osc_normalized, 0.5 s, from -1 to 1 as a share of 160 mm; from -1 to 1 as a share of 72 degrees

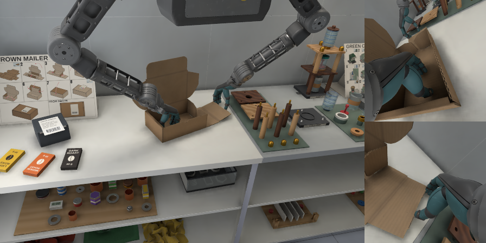R 239 -237 29, -13 6 -99, 97 23 -11, 62, tips 19 8 124, 19 86 125, 4 85 125, -12 85 122. L 138 77 17, -1 -1 -100, -38 93 0, 51, tips 15 -13 124, 21 -79 125, 4 -79 125, -13 -80 122. Base. Camera -872 456 762, 77 -33 -55, -37 -93 5

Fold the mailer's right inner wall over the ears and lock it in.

[-0.149, 0.232, 0.324, 0.208, -0.086, 0.015, -0.23, -0.022, 0.009, 0.000, 0.015, -0.013, -0.001, 0.000, 0.000, 0.000, 0.000, 0.000, 0.000, 0.000, 0.000, 0.000, 0.000, 0.000, 0.000, 0.25, 0.000, 0.000, 0.000, 0.000, -0.006, -0.003, 0.000, 0.000, 0.000, 0.000, 0.000, 0.000, 0.000, 0.000, 0.000]
